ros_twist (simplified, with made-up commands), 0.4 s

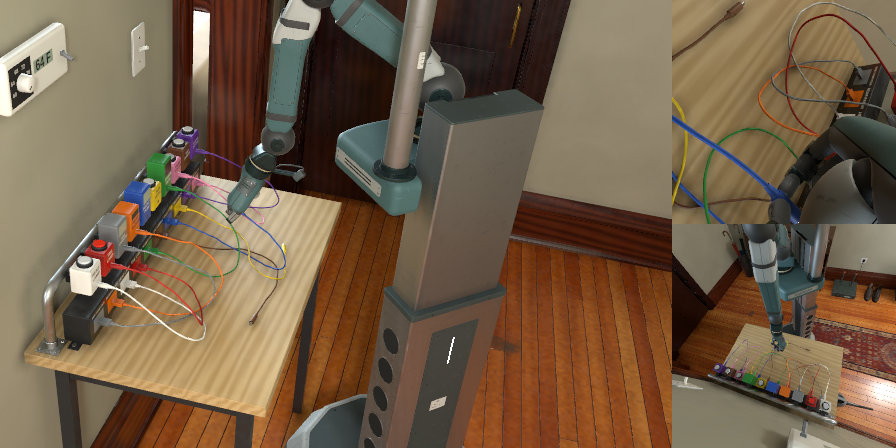R 297 351 147, 56 -13 -82, -40 83 -40, 0, tips 18 36 106, 19 56 108, 7 45 63. Base. Camera -1180 1057 1216, 69 -46 -55, -49 -86 11

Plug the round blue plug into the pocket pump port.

twist: {linear: {x: 0.033, y: 0.219, z: 0.002}, angular: {x: -0.21, y: -0.08, z: 0.55}}
gripper: {position: 0.000}
thumb: {thumb_x: 0.000, thumb_y: 0.000, thumb_z: 0.000}
index: {index_x: 0.000, index_y: 0.000, index_z: 0.000}
middle: {middle_x: 0.000, middle_y: 0.000, middle_z: 0.000}
cmd_vel: {linear: {x: 0.000, y: 0.000}, angular: {z: 0.000}}
